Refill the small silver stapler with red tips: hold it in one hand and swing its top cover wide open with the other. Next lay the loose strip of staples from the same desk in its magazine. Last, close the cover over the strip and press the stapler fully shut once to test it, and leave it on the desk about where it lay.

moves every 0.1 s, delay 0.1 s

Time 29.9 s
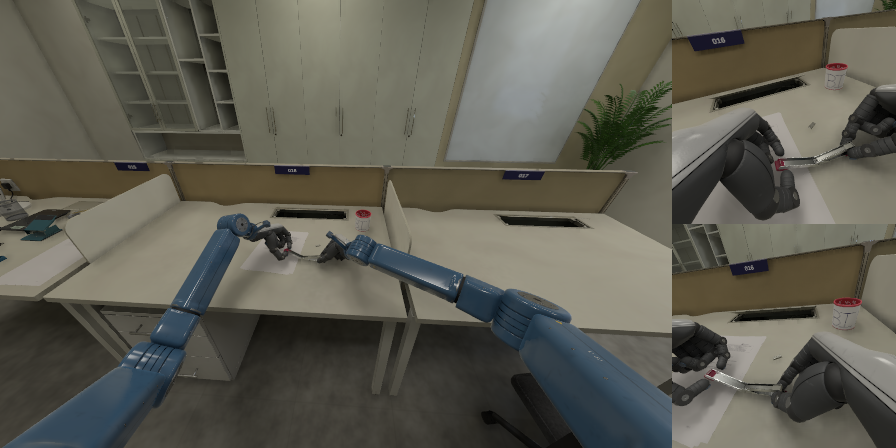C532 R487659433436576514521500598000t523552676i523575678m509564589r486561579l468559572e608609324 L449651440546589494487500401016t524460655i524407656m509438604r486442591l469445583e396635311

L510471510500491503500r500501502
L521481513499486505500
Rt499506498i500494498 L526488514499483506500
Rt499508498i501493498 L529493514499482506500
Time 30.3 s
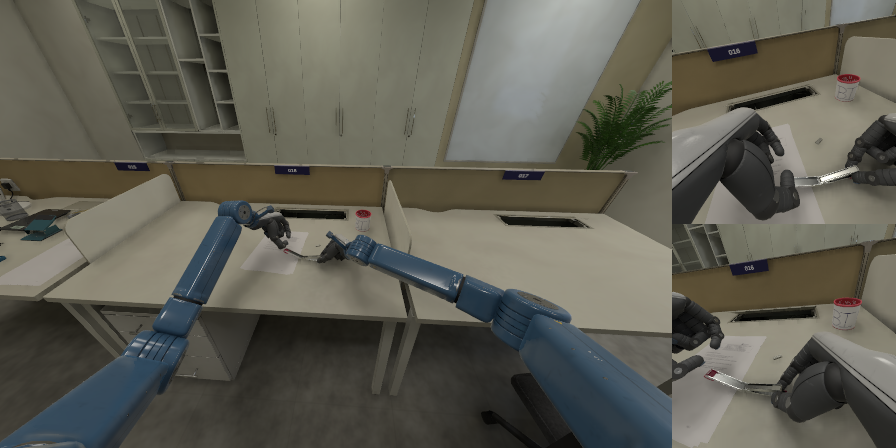C532 R487659433436576514521500598000t523552676i524575677m509564589r486561579l468559572e608609324 L454641446541591501507499400016t524459655i524407656m509438605r486443594l469445585e402632317

Rt499509497i501491497 L531496515499481506500
Rt500510497i502490496 L530500515500481507500
L530506514500482507500
L530520515500485506500
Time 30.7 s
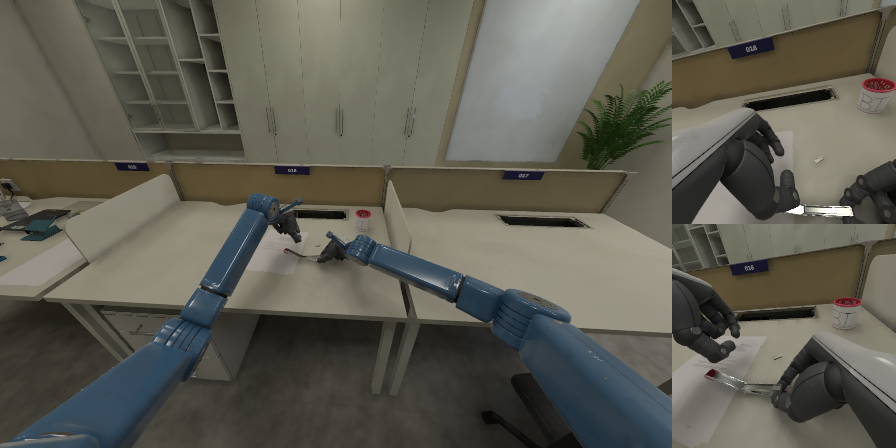C532 R487659433436576514521500598000t523552676i524575677m509564589r486561579l468559572e608609324 L464641452534594509530498405016t524459655i524407656m509438605r486443594l469445585e415631323

L531533515500488505500
Rt499508498i501492498 L524533511500491504500e522496507
Rt499507498i501494498 L515523506501494503500e506493506
Rt499509497i501492497 L505511502e500495504
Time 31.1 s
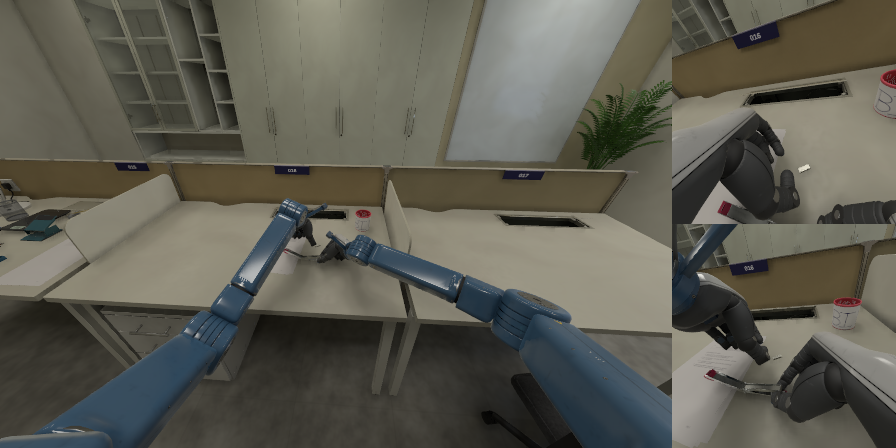C532 R487659433436575514521500598000t523552676i524575678m509564589r486561579l468559572e608609324 L474654459526596513546500411016t524459655i524407656m509438606r486443594l469445585e424629325

Rt499510497i501491497 Le501498502
Ri501490497
Rt499510497 L500499499
Rt499509497i501491496
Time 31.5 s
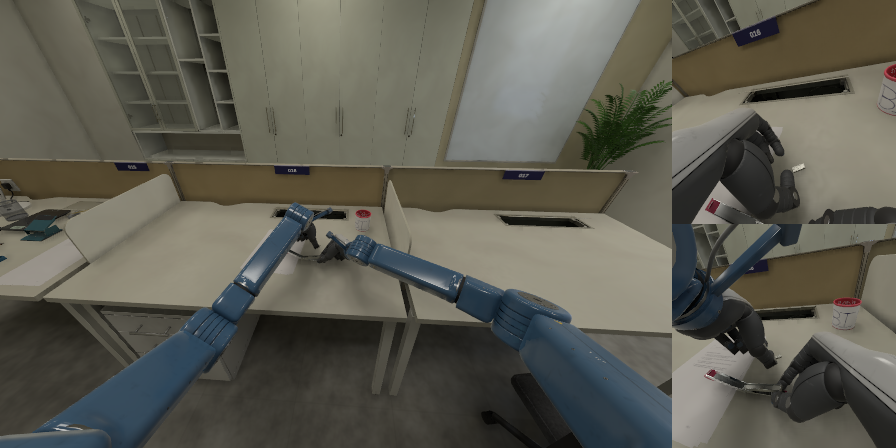C532 R487659433436576514521500598000t523552676i523575678m509564589r486561579l468559572e608609324 L475655459525596514546501411016t524459655i524407656m509438606r486443594l469445585e424629325

Rt500510497i502490496
Rt499510497 L501499500t500497500i500503500
L503501500500499500500t500498500i500502500m500500499
L504502500t500496499i501504499m500500497r500499497l501499497
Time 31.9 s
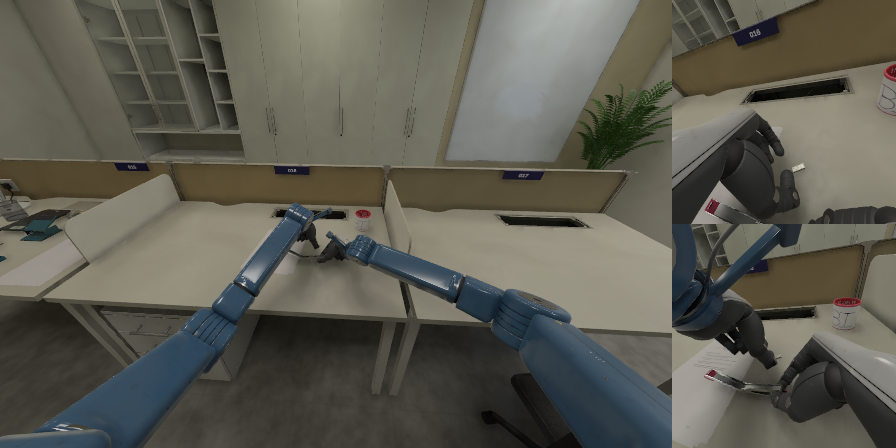C532 R487659433436576514521500598000t523552676i524575677m509564589r486561579l468559572e608609324 L475655459525596514547500412013t525458655i525409656m509438605r486443594l469445585e424629326

L505503501t500499500i500502500m499500500r500499500l501500500
L504502501500499500500i500501500r500500501
L504502501t500497499i500504499m500500498r500500498l500500499
L504502501t500501500i499500500m500500501r500500501l500500501
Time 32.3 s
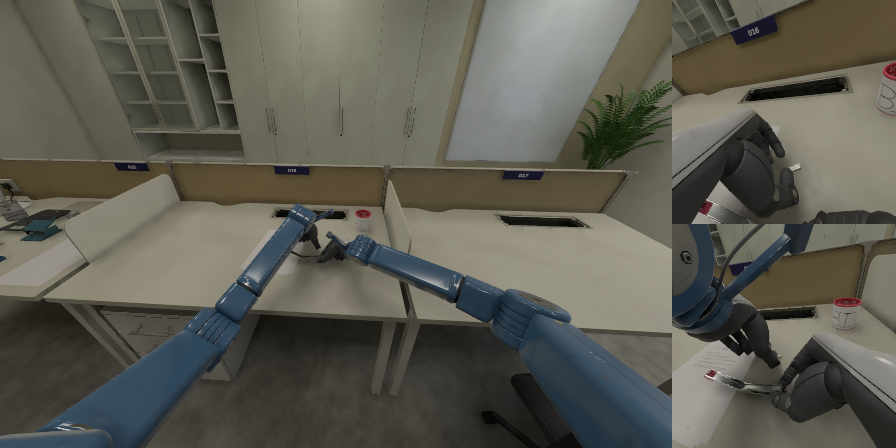C532 R487659433436576514521500598000t523552676i524575677m509564589r486561579l468559572e608609324 L477657460525596514548500412011t525456654i525411656m509438605r486443594l470445584e426629326

L504503501500499500500t500498499i500503499m500500501r500500499l500499500
L504502500t500501501i500499501r500500502l500500501
L504502500
L504503501
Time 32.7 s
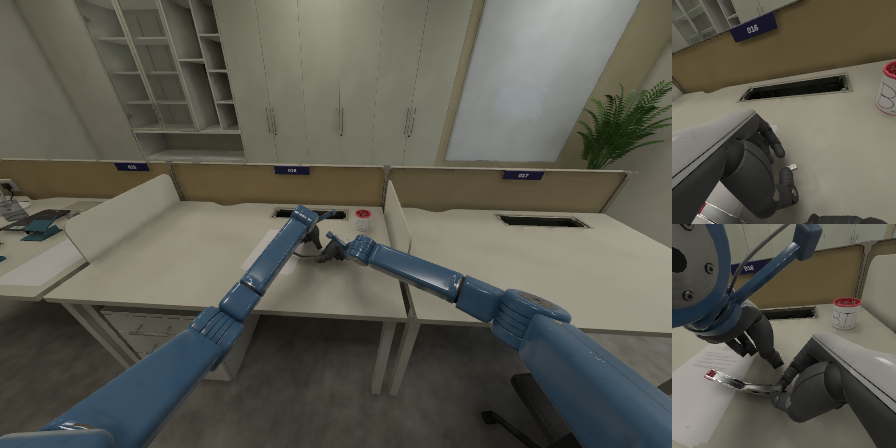C532 R487659433436576514521500598000t523552676i524575677m509564589r486561579l468559572e608609324 L478659461525596514549500413009t525455654i525412656m509439605r486443593l469444584e428629326

L503504501m500500501
L502504500l501500500
L502504499500499499500
L501504499
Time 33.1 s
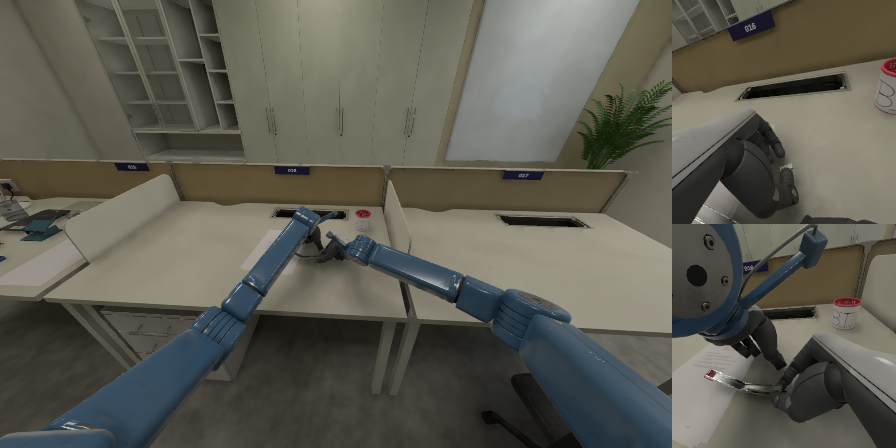C532 R487659433436576514521500598000t523552676i524575677m509564589r486561579l468559572e608609324 L480661461526596514549500413010t525456655i525411657m509439605r486443594l470445584e429629326

L500504499
L500504499
R500499499 L500499499
Rt499509497i501493497
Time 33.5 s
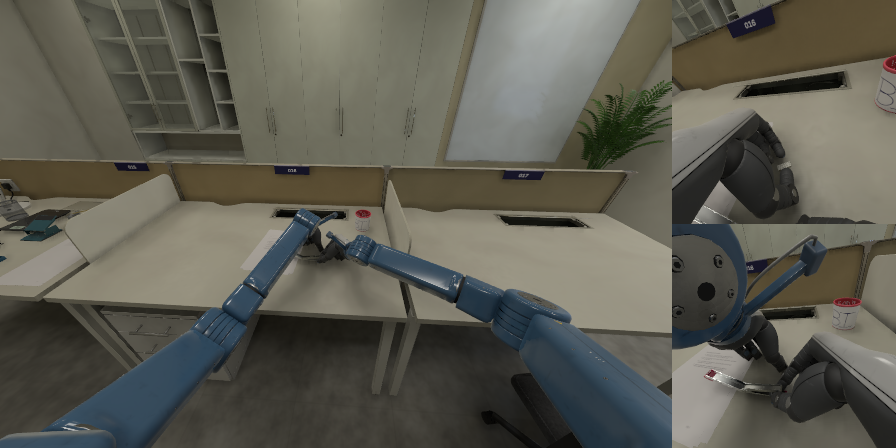C532 R487659433436576514521500598000t523552676i524575677m509564589r486561579l468559572e608609324 L480662461526596514549499413010t525456655i525411657m509439605r486443594l470445584e429630326

hold
hold
hold
Li499499500
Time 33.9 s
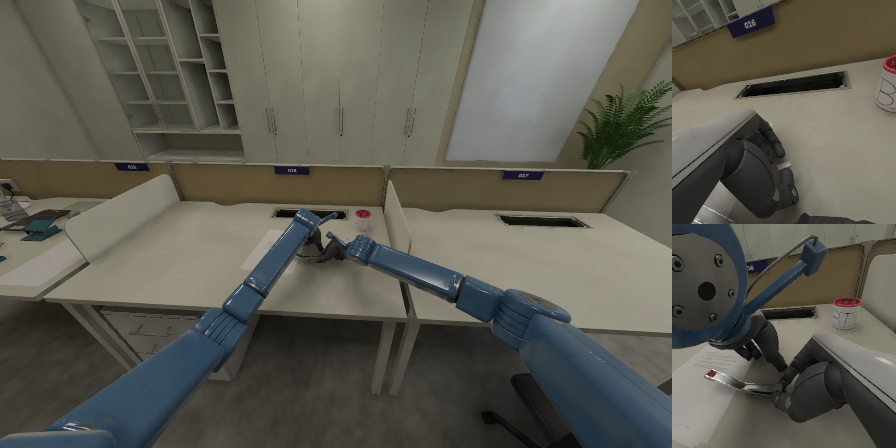C532 R487659433436576514521500598000t523552676i524576677m509564589r486561579l468559572e608609324 L480662461526596514549499413010t525456655i525411657m509439605r486443594l470445584e429630326

Rt499508498 Li499500500
Rt498503499i500497499 Lt500496500i500504500
Rm500500501r500499501l501500501 Lt500495500i501505500
Rm500500502r500499502l501499502 Li501505500
Rt499504499i501496499 L500500499t500497500i501505500
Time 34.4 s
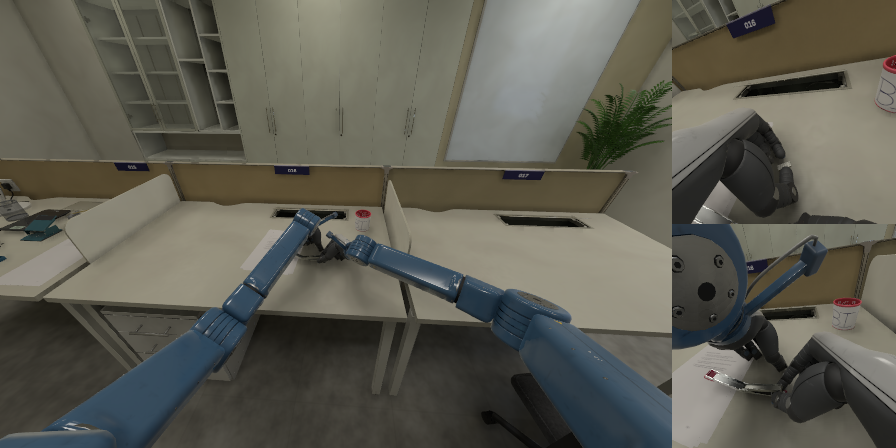C532 R487659433436576514521500598000t523552676i523576677m509564590r486560580l469559573e608609324 L480662461526596514549499413004t525452655i525415657m509439605r486443594l470445584e429630326

Rt499506499i501494499 Li500505500
Rt499504499i501495499m500500499r500501499l501501499 L501500499t500498500i500505500
R500499499i500496499m500499500l501500500 Lt499497500i500505500
Rt499505498i501495498 Lt500497500i501505500
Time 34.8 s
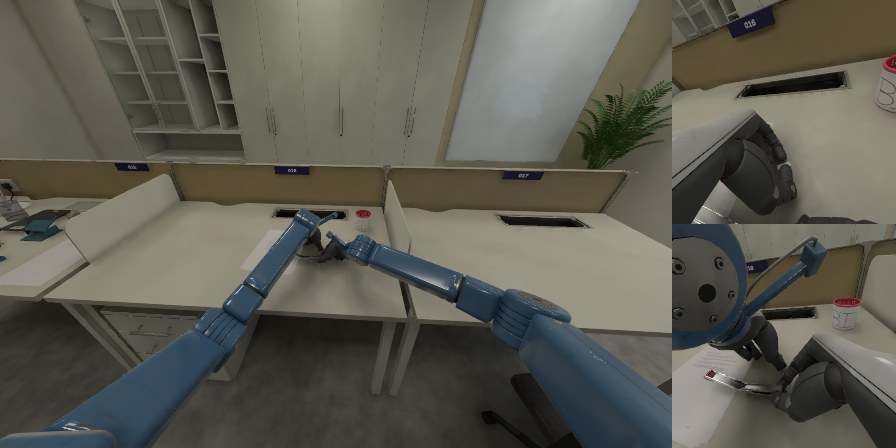C532 R487659433436576514521500598000t523552676i524576678m509564591r486561581l469559573e608609324 L480662461526596514549499413000t525449654i526420657m509439605r486443594l470445584e429630326

Rt499504499i500496499m500500501r500499501 Lt500496500i501505500
Lt500501500i500501500
Rm500500501l501500501 Lt500499499i500502498m500499499r500500498l500500499
Ri501496498 Lt500497498i500503497m500501495r500500496l501500496
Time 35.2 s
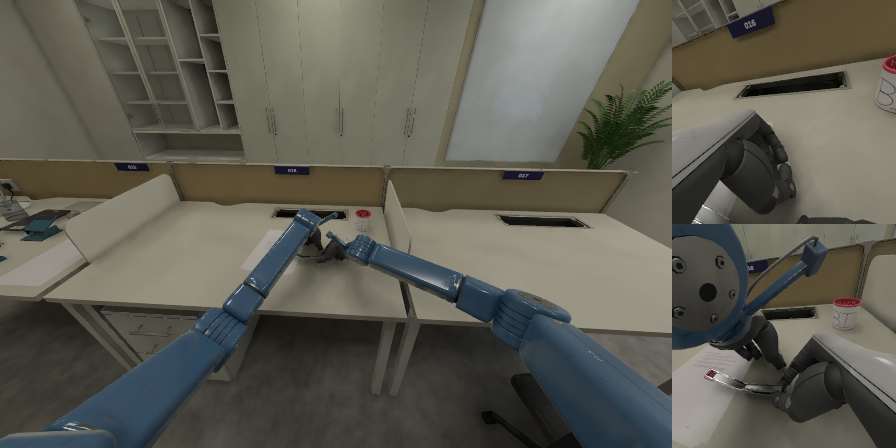C532 R487659433436576514521500598000t522552676i523576678m509563592r486560582l469558574e608609324 L480662461526596514549499413000t525448654i526423657m509439605r486443594l470445584e429630326

Ri501495498 Li500503498m500500495r500500496
Rt499506498i501494498m500500499r500500499l500501500 Lm500500495r500500496l501499496
Rt499505499i500495499m500501498r500501498l500501499 Lm500500495r500500496l501499496
Rt499504499i500496499m500500499r500500499
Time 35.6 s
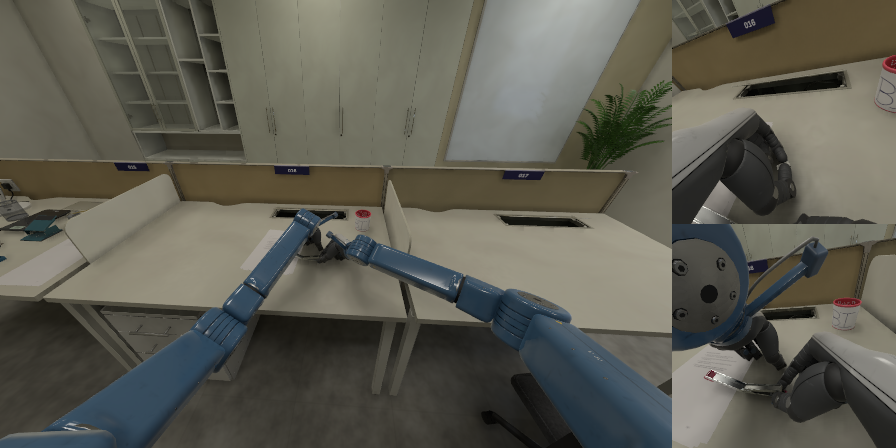C532 R487659433436576514521500598000t522552676i523576678m509563592r486560582l469559574e608609324 L480662461526596514549499413000t524448654i526423656m509438599r486443589l470444580e429630326

Ri501496498l501500500 Lm500500496r500499496l500499497
Rt499506498i501494497 L500498499m500500496r500499496l500499497
Rt500504499i501496499 L500495499
Rt500505498i501495498 L500492499m500498498r499498498l500499498
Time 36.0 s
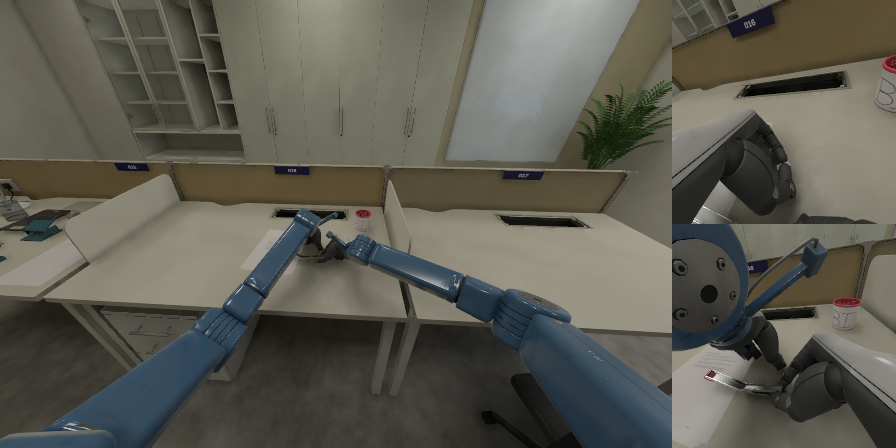C532 R487659433436576514521500598000t522552676i523576677m509563591r486560581l469559574e608609324 L480662461526596514549499413000t524448654i526423656m509439594r486442584l470442575e429630326

Rt500506498i501493498m500501499r499501499 L500489499t500498500i500502500m500499500r499498500l500499500
Rt499508497i501492497m500501498l500500499 L499484498500501500500m500499502r499499501l500500502
Rt499504499i500497499 L498476496500503500500i500502499m500500503r500500502
Rt499505499i500496499m500499500 L496472491500506500500t501497499i501503498l501501502
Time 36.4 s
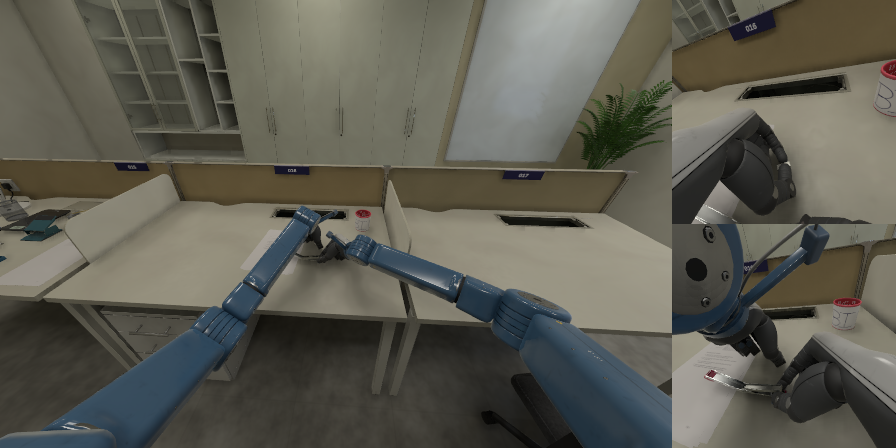C532 R487659433436576514521500598000t523552676i523576678m509564590r485561581l469559573e608609324 L480657461526596514549500413000t524448655i526423657m509437594r486441584l469442576e428628327

Rt499504499m500499502r500500501l501500501 L494474484500510500500
L492483480500514500500
Rr500499501 L490491477499517500500m500500501
Rm500500501l501499501 L490496475499518500500i500504499
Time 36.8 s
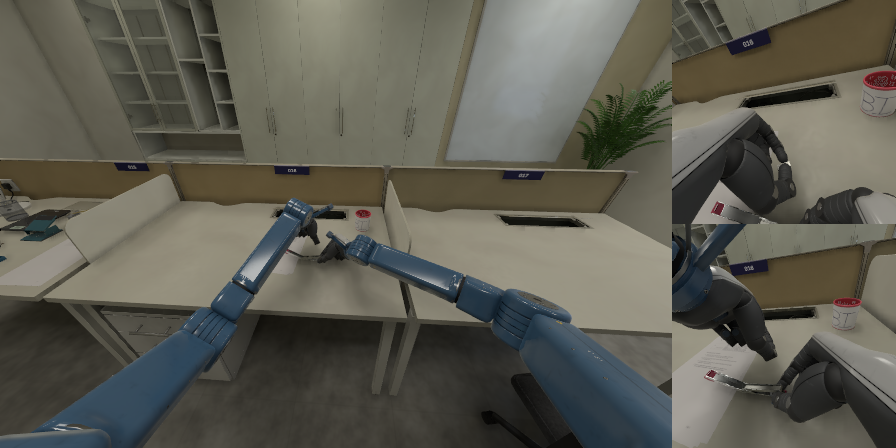C532 R487659433436576514521500598000t522552676i523576678m509563592r486561581l469559574e608609324 L477648454527596510534501406000t525448655i527423657m509437595r486441585l470443577e419630324

L489499473499519499500t500496498i500504498m500500499r500500499l500500499
L489500474499518499500m500500497r500499498l500499498
Ri501495498 L489501476499518499500r500499497
Ri501496499 L492502480499515499500m500499498
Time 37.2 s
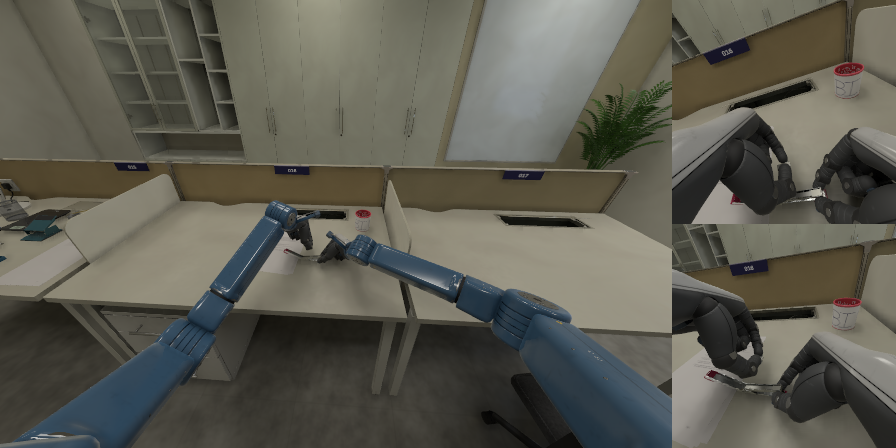C532 R487659433436576514521500598000t522552676i523576678m509563592r486560582l470558574e608609324 L473648443528596503509501400000t524448655i526423657m509437594r486440584l469442576e407633318

L494505484499511499500m500499498l501500499e485500494
Rt500505499 L497505489499506499500
Ri501495498
Rt500506498i501494497m500500499r500501499l500501499
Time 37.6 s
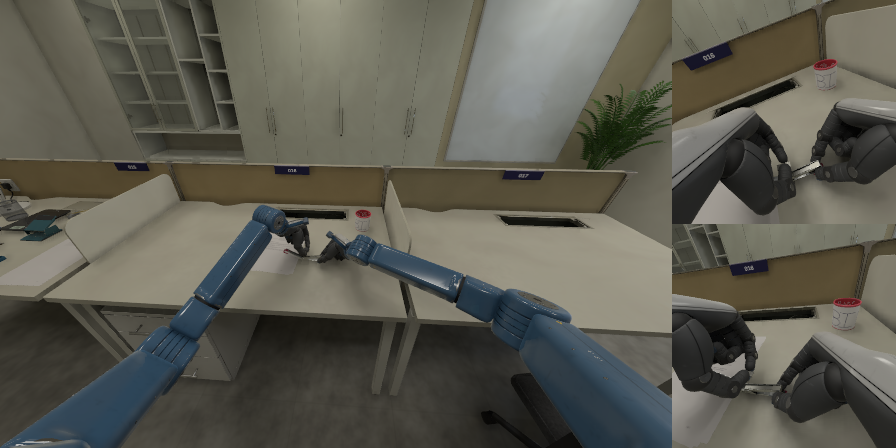C532 R487659433436576514521500598000t522552676i524576678m509563592r486560582l470558574e608609324 L471650437529596499495500400000t524448655i526423657m509436592r486440582l470442574e402634315

Rt500507498i501493497m500500498r500501498 L500499499499500500500t501497499i501503499m500501502r499500501l500500501
Rt500508497i501492497l500501498 L500499499m500501503r500501502l500501502
Rt500510497i501490497m500501498 Lm500501504
Rr500501499 L504500498r500501502l501501502
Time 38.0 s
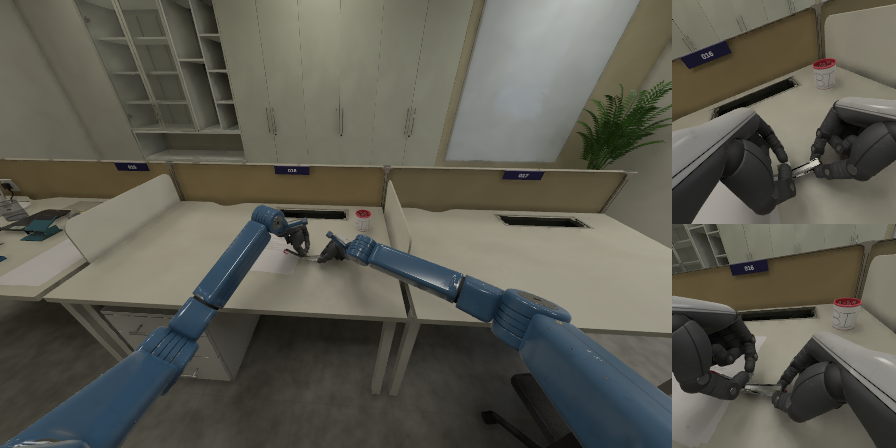C532 R487659433436576514521500598000t522552676i524576677m509563591r486561580l469559573e608609324 L470650437529596498495499400000t524448655i527423657m509437594r486441584l469442576e403633316

Rt500506498i501493498 L508503496
Rt500508498i501492497m500500499 L512506493500501500500
Rt500504499i501496499 L514508492
Ri501497499m500499501r500499501l501500501 L512508495500501500500
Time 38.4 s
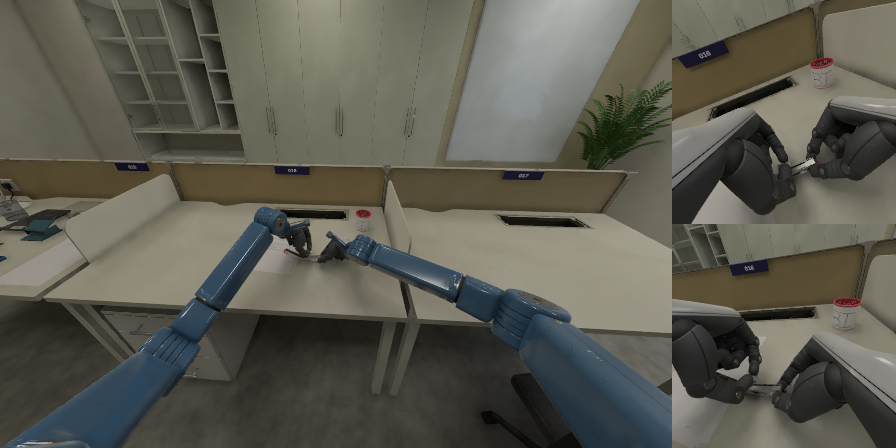C532 R487659434436576514521500598000t522552676i523575678m509564589r486561580l469559572e608609324 L474652436529596497494499400000t525448655i527423657m509438596r486442585l470443577e404635315

Rm500499502 L507507499
Rt500504499m500499502r500499501l501499502 L502504501
Rm500500502r499500501
Ri500495499
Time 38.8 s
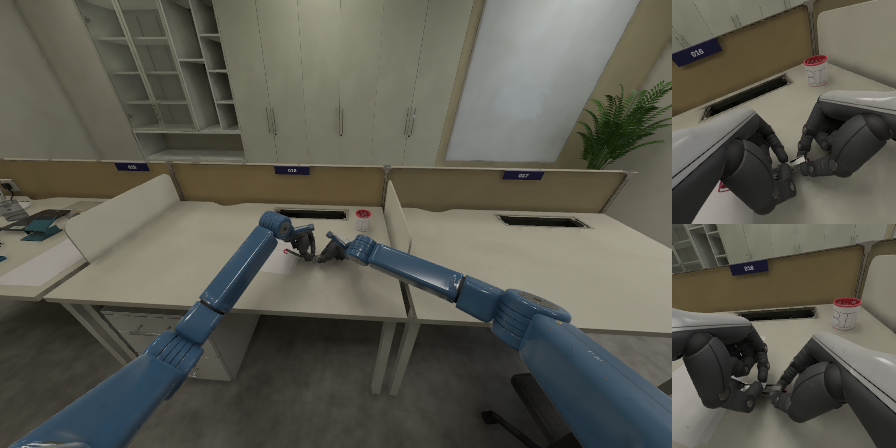C532 R487659433436576514521500598000t523552676i524576678m509563591r486560581l469558574e608609324 L476655436529596497494499400000t525448655i527423657m509438596r486442585l470443577e405636314

Ri500496499
hold
hold
L501499499
L501501500
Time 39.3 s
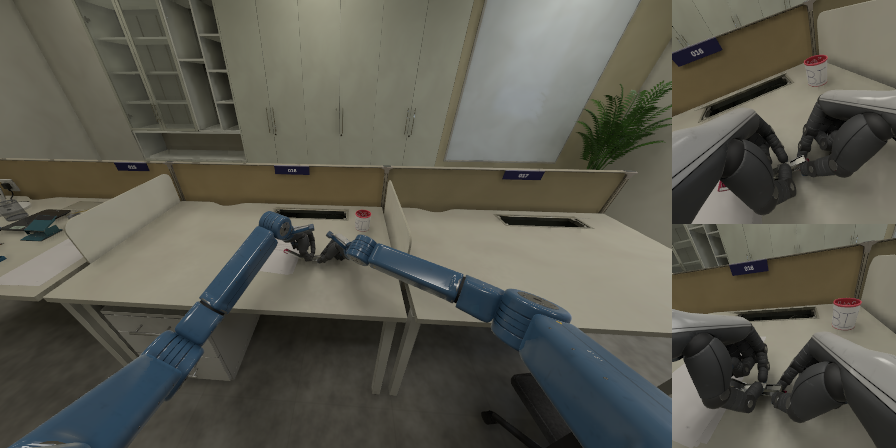C532 R487659433436576514521500598000t523552676i523576678m509563592r485560582l469558574e608609324 L476655435529596497494499400000t525448655i527423657m509438596r486442585l470443577e405636314

L501503501
L501504501
Ri501495498 L501504501
Rt500506499i501494498m500500499 L501504502
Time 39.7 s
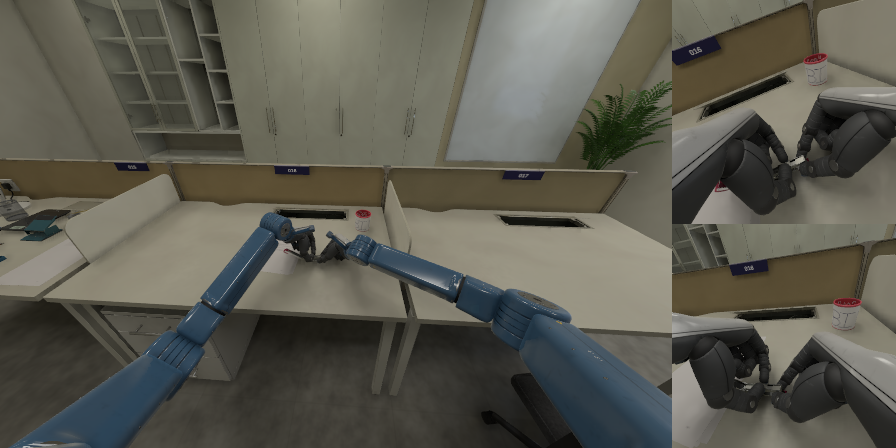C532 R487659433436576514521500598000t523552676i523576678m509563592r485560582l469558574e608609324 L477657436529596497494499400000t525448655i527423657m509438596r486442585l470443577e406636314

Rt500504499i501496498 L500498499
Ri501495498 L500498497
Rm500500501
hold
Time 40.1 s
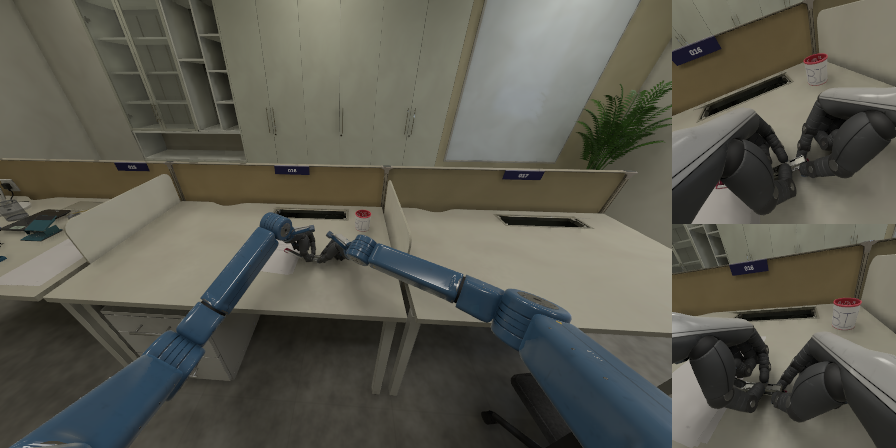C532 R487659433436576514521500598000t523552676i524576678m510564592r485560582l469558574e608609324 L477657436529596497494499400000t525448655i527423657m509438596r486442585l470443577e406636314

hold
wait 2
L500498499
hold
hold
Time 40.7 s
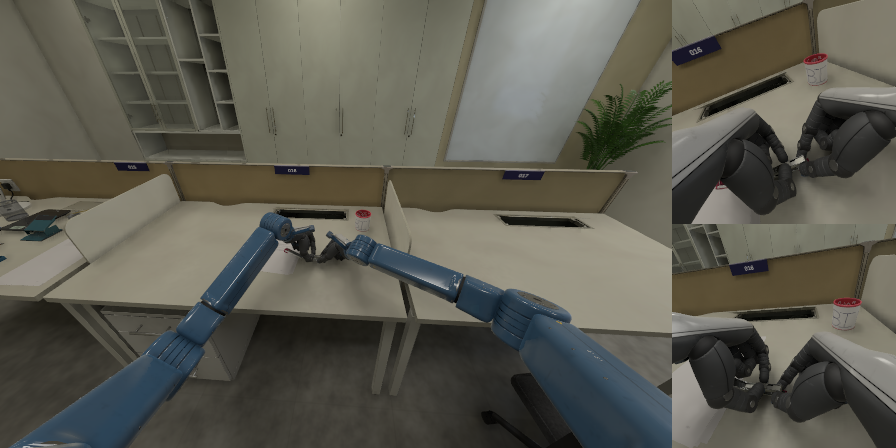C532 R487659433436576514521500598000t523552676i524576678m510564593r485560582l469558574e608609324 L477656436529596497494499400000t525448655i527423657m509438596r486442585l470443577e406636314

hold
hold
L501498499
hold
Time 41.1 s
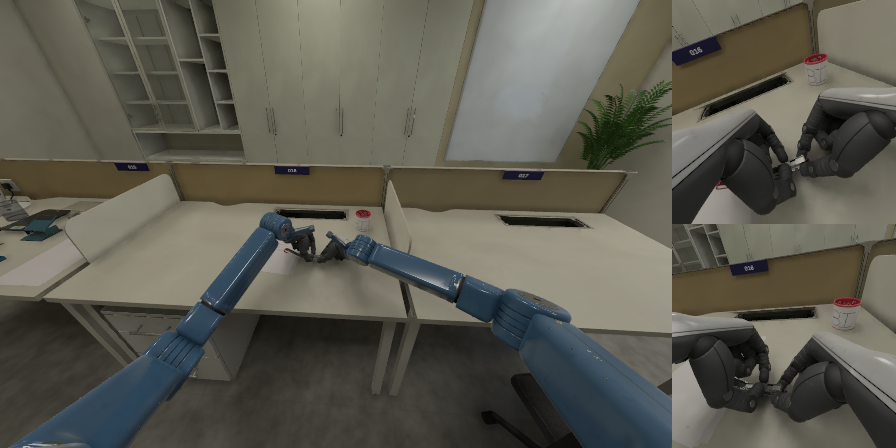C532 R487659433436576514521500598000t523552676i524576678m510564593r485560582l469558574e608609324 L477656436529596497494499400000t525448655i527423657m509438596r486442585l470443577e406636314

L501498500
hold
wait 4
L500499499
L500500499
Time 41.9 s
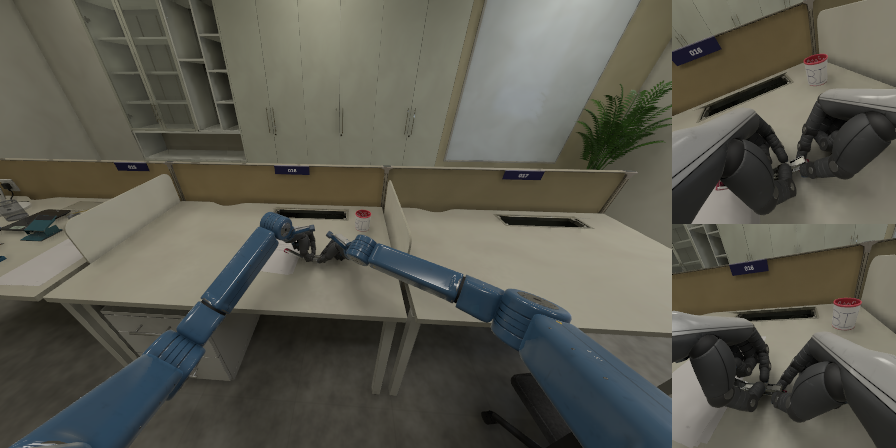C532 R487659433436576514521500598000t523552676i524576678m510564593r485560582l469558574e608609324 L477656436529596497494499400000t525448655i527423657m509438596r486442585l470443577e406636315

hold
L500500499
hold
L501500499
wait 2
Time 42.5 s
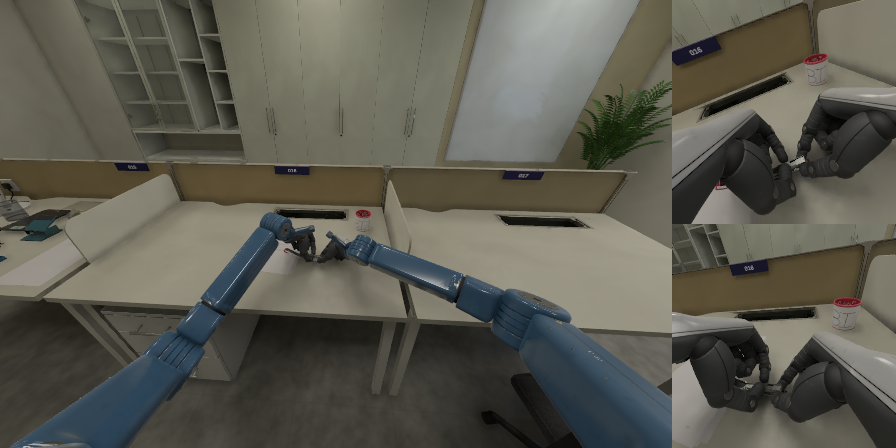C532 R487659433436576514521500598000t523552676i524576678m510564593r485560582l469558574e608609324 L477657436529596497494499400000t525448655i527423657m509438596r486442585l470443577e406636315

hold
L500499499i500503498
Lm500500499r500499499l500499499
Lt501496498i500504497m500500498r500499498
L501498500t501497499i500503499
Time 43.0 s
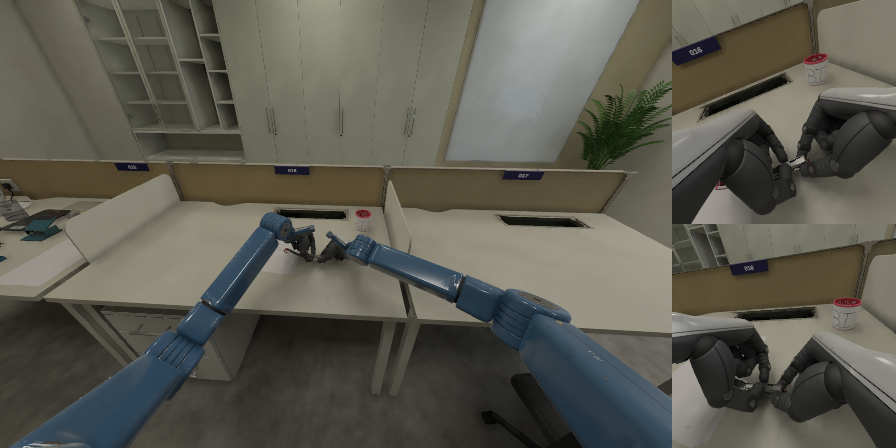C532 R487659434436576514521500598000t523552676i524576678m510564593r485560582l469558574e608609324 L477657436529596497494499400000t525448655i526423657m510438595r486441585l469443577e406636315

Lm499500500r499500500l501500500
Lm499500502r500500501l501501501
hold
hold
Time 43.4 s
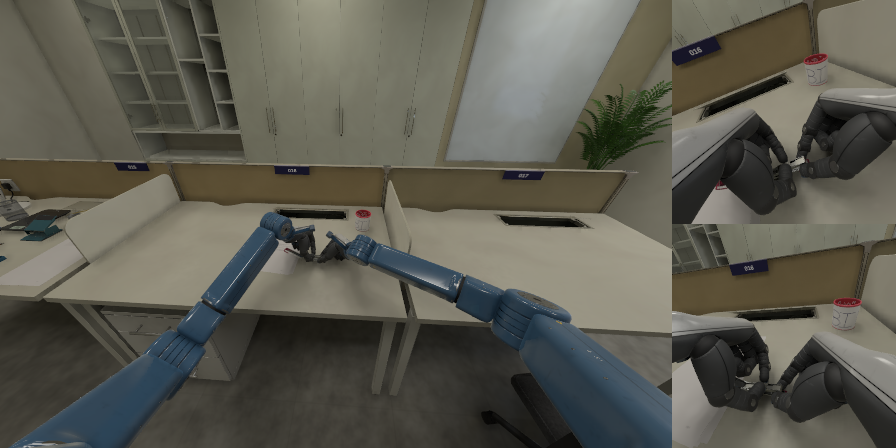C532 R487659433436576514521500598000t523552676i524576678m510564593r485560582l469558574e608609324 L477656436529596497494499400000t525448655i526423658m509438595r486441585l470443577e406636315

hold
L500499499t500498499i500501499
Lt500501500i500501500
Li500499500
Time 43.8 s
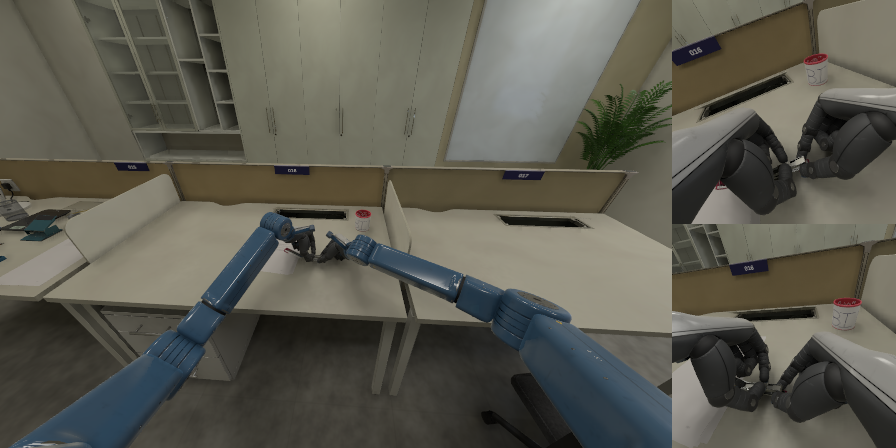C532 R487659433436576514521500598000t523552676i524576678m510564593r485560582l469558574e608609324 L477656436529596497494499400000t525448655i526423657m509438596r486441585l470443577e406636315

hold
Lt500502500i500498500
Li500498500
Lt500506500i499495500
Lt500510501i499490499m500500503r500500503l500501502
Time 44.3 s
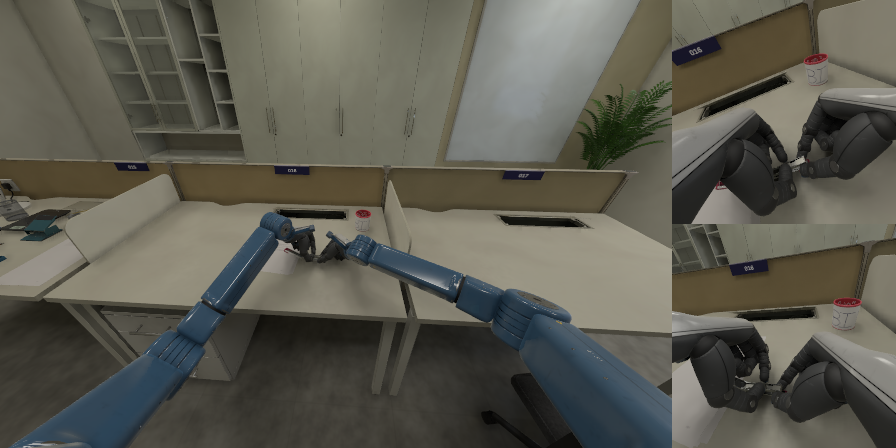C532 R487659433436576514521500598000t523552676i524576678m510564593r485560582l469558574e608609324 L477656436529596497494499400000t525450655i526421657m509438596r486441585l470443577e406636315

Lt499511500i498489499m500502505l500500504
Lt499510501i498489499m500502505l500500504
Lt499509501i499490500m500501505r499500503
Lt499509503i499490500l500500502
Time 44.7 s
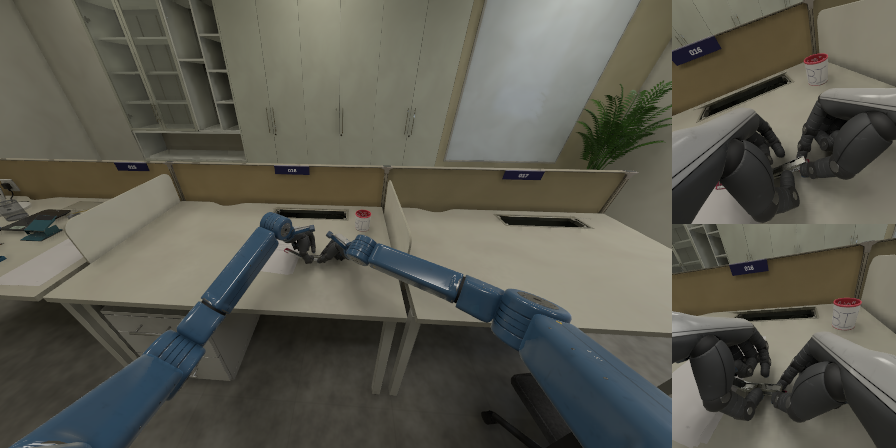C532 R487659433436576514521500598000t523552676i524576678m510564593r485560582l469558574e608609324 L477657436529596497494499400018t524463656i524407656m509440601r486441588l469443581e406636315

Lt499505501m500498503r500500503l501500502
Lt500501499
Lt500499497r500501502l501501501
Lm500500501l500501501
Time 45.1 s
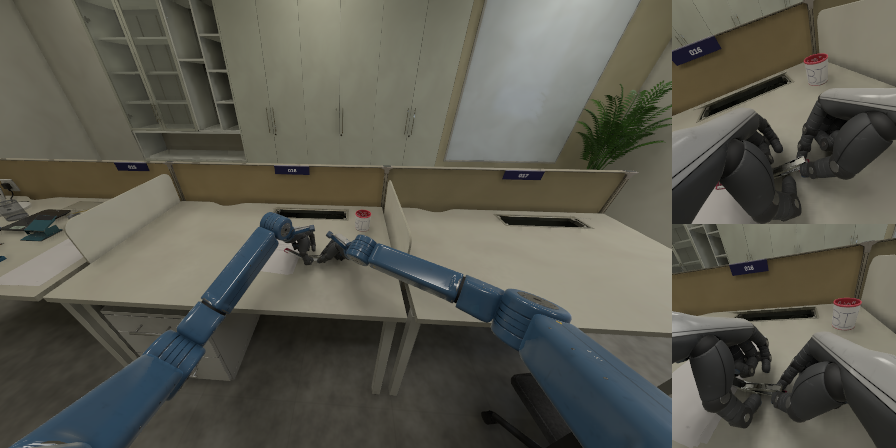C532 R487659433436576514521500598000t523552676i524576678m510564593r485560582l469558574e608609324 L477657436529596497494499400029t523468655i523399657m509438605r486442592l470444584e406636315

Lr500501502
Lr500501502
hold
L501498499
L501497499
L500496499
L497490499
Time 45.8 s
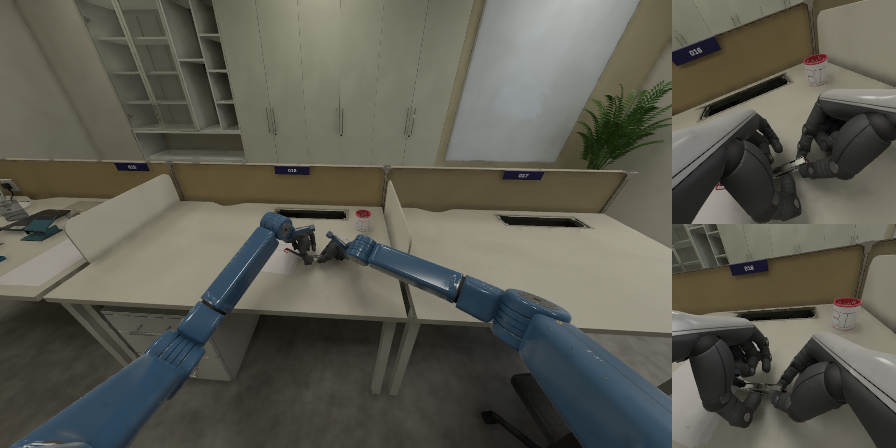C532 R487659433436576514521500598000t523552676i524576678m510564593r485560582l469558574e608609324 L477656436529596497494499400028t523468655i523399657m509438606r486443594l469445584e406636315

L492479500
Rt499505499 L485473502500501499500
Rt499504499i500496499 L476473504500502497500
L467481505499504494500
